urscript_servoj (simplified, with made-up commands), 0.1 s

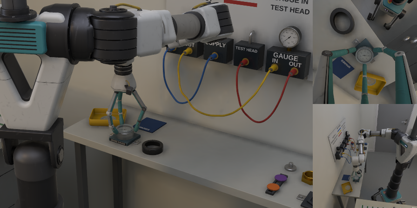R joints 84 37 -111 109 77 -68 -10, 525 -122 46, 0 0 -100, 9 100 0, 64, tips 0 -39 199, 32 19 199, -35 19 199. Torso joints 482. Base. Camera -1067 -453 841, 91 13 -40, 14 -99 0
servoj([1.4720, 0.6477, -1.9439, 1.9000, 1.3373, -1.1929, -0.1675])
rq_move(161)
set_thumb([0.000, -0.039, 0.199])
set_index([0.032, 0.019, 0.199])
set_middle([-0.035, 0.019, 0.199])
set_torso([0.482])
set_base([0.000, 0.000, 0.0000])

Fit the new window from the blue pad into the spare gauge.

servoj([1.5115, 0.7004, -1.9340, 1.9621, 1.3617, -1.2205, -0.2426])
rq_move(134)
set_thumb([0.000, -0.048, 0.199])
set_index([0.041, 0.023, 0.199])
set_middle([-0.042, 0.024, 0.199])
set_base([0.000, 0.000, 0.0001])
